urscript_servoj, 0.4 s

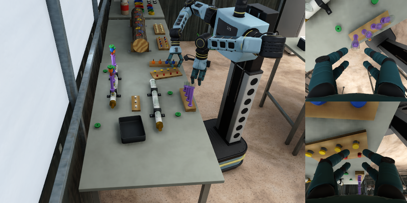R joints 97 93 -127 138 -98 49 55, 314 -224 58, 11 42 -90, -97 26 0, 29, tips 19 -22 131, 19 22 131, -19 22 131, -19 -22 131. L joints 131 55 -126 126 -72 77 -74, 384 199 204, 0 0 -100, -71 -71 0, 36, tips 19 26 131, 19 -26 131, -19 -26 131, -19 26 131. Torso joints 693. Base. Camera 1002 1162 904, -28 -74 -61, -94 34 2
servoj([1.7006, 1.6301, -2.2087, 2.4038, -1.7054, 0.8507, 0.9685]) # right
rq_move(190) # right
set_thumb([0.019, -0.022, 0.131]) # right
set_index([0.019, 0.022, 0.131]) # right
set_middle([-0.019, 0.022, 0.131]) # right
set_ring([-0.019, -0.022, 0.131]) # right
servoj([2.2827, 0.9664, -2.1915, 2.1910, -1.2622, 1.3470, -1.2876]) # left
rq_move(172) # left
set_thumb([0.019, 0.026, 0.131]) # left
set_index([0.019, -0.026, 0.131]) # left
set_middle([-0.019, -0.026, 0.131]) # left
set_ring([-0.019, 0.026, 0.131]) # left
set_torso([0.693])
set_base([0.000, 0.000, 0.0000])

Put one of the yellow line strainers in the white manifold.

servoj([1.6803, 1.6067, -2.2246, 2.3808, -1.7219, 0.8148, 0.9685]) # right
set_thumb([0.019, -0.023, 0.131]) # right
rq_move(171) # left
set_index([0.019, -0.027, 0.131]) # left
set_middle([-0.019, -0.027, 0.131]) # left
set_base([0.000, 0.000, -0.0001])
